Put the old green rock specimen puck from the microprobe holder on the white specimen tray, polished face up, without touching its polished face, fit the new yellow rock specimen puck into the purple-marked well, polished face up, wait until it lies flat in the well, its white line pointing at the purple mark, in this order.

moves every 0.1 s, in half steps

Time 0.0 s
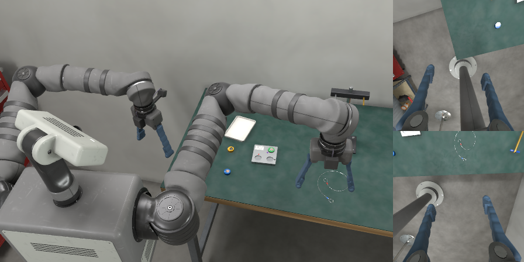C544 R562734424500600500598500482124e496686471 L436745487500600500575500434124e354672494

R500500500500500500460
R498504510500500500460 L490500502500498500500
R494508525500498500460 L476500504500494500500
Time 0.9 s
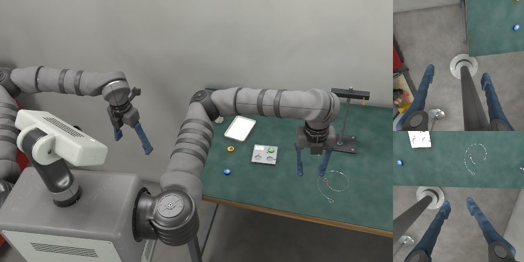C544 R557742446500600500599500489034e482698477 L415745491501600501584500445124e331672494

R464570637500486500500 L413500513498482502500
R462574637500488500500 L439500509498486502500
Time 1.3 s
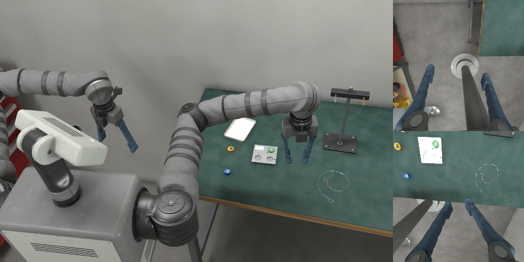C544 R552752466500600499600500495034e472712479 L403745493500600500588500453124e320672492

R464584637502488500500
R464588637502490500500 L498500500500500500500
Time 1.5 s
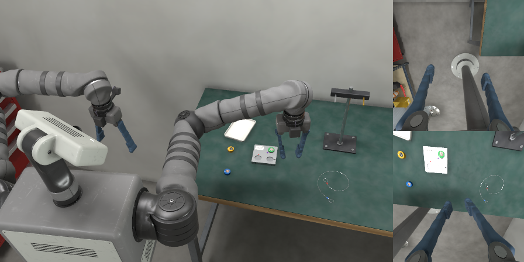C544 R549761480500600499600500500034e469719479 L402745493500600500589500454124e319672492

R464592637502492500500
R464596637502494500500e499586478
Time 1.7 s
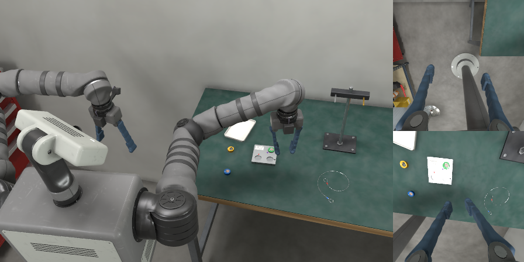C544 R546768491500600499600500502034e467727477 L402745493500600500589500454124e319672492

R465594629
R469586614
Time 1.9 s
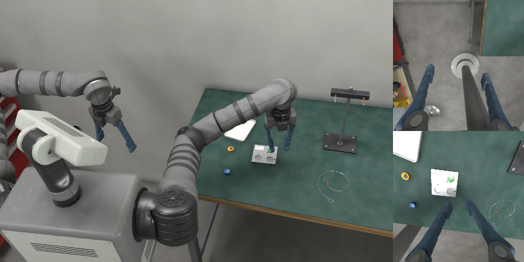C544 R543776502500600498600500504034e468733475 L402745493500600500589500454124e319672492

R477568588
R485548563
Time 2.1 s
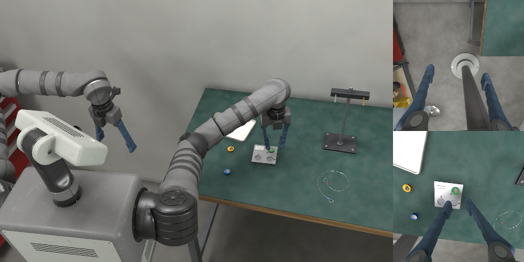C544 R541783511500600498600500504034e470738474 L402745493500600500589500454124e319672492

R494532537
R497522519
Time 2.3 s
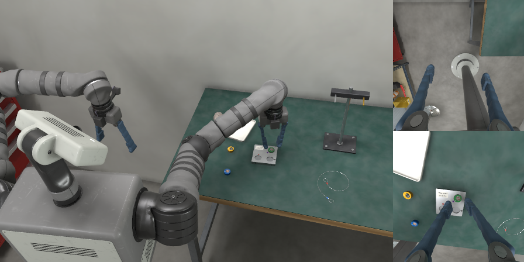C544 R540786515500600499600500504034e471740473 L402745493500600500589500454124e319672492

R501514508
R502508502
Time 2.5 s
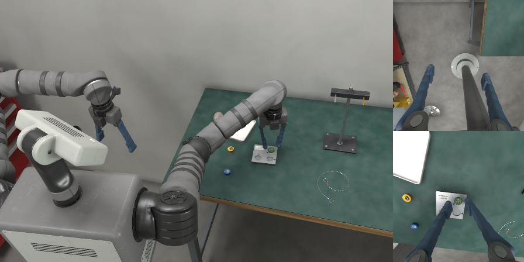C544 R540787516500600499600500504034e471741472 L402745493500600500589500454124e319672492

hold
hold
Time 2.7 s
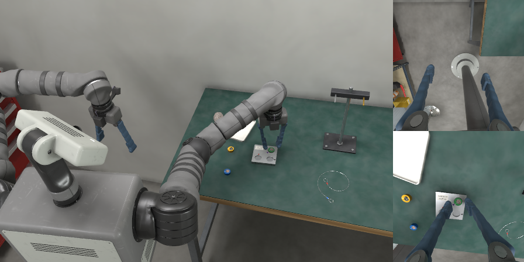C544 R540788516500600500600500504034e471741472 L402745493500600500589500454124e319672492

hold
R500510500
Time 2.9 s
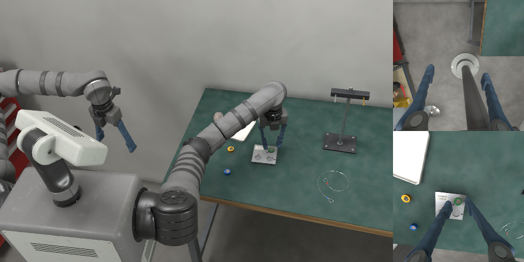C544 R540788516500600500600500504034e471741472 L402745493500600500589500454124e319672492

R498520500502498502500
R498528498
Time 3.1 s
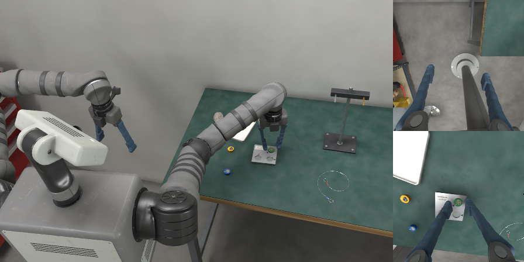C544 R540790516500600500600500504034e471742472 L402745493500600500589500454124e319672492

R500528498
R500524500
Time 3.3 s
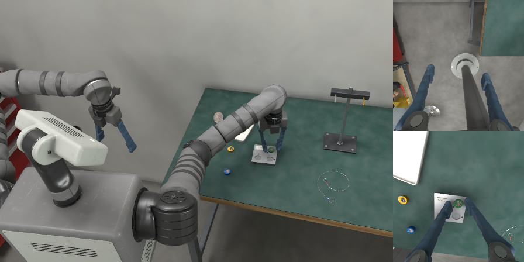C544 R540792515500600501600500505034e471743471 L402745493500600500589500454124e319672492

R500518500
hold
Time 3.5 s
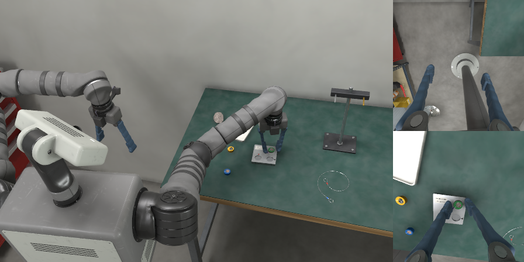C544 R540793515500600501600500505034e471744471 L402745493500600500589500454124e319672492

R498506500
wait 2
R498506500498500500490
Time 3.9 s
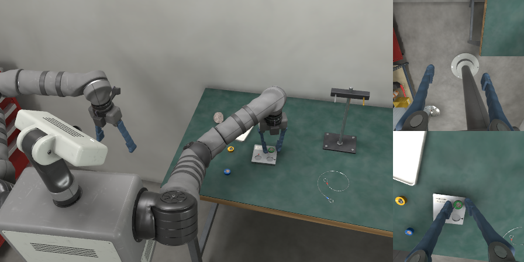C544 R540793515500600501600500505034e471745471 L402745493500600500589500454124e319672492

R498506500498500500490
R498506500500500500490
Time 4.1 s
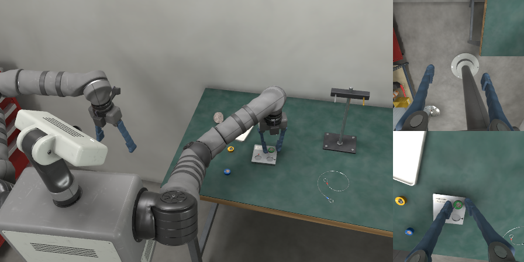C544 R540793516500600500600500505029e471744471 L402745493500600500589500454124e319672492

hold
R500506500500500502495
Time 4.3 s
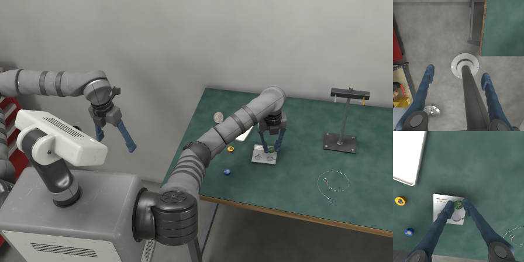C544 R540793516500600501600499505024e471745471 L402745493500600500589500454124e319672492

hold
R500506500500500502495
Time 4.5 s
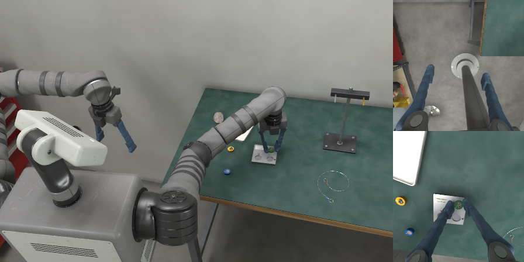C544 R540793516500600501600500505024e471745471 L402745493500600500589500454124e319672492

hold
R500506500500500500500
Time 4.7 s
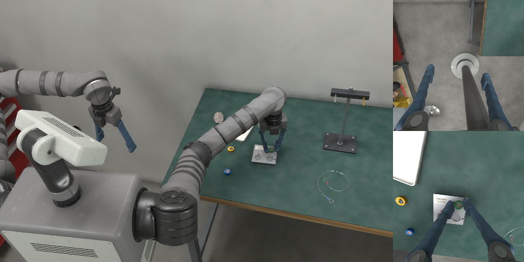C544 R540793516500600501600500505023e471745471 L402745493500600500589500454124e319672492

hold
R500502500
R500496498
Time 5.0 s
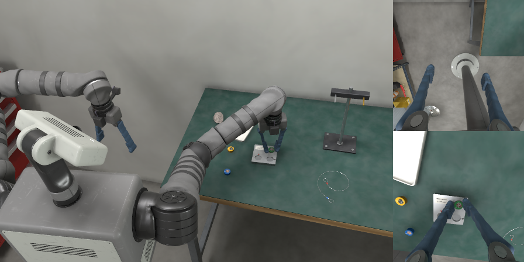C544 R540793516500600501600500504023e471745471 L402745493500600500589500454124e319672492

R500484498
R500470500
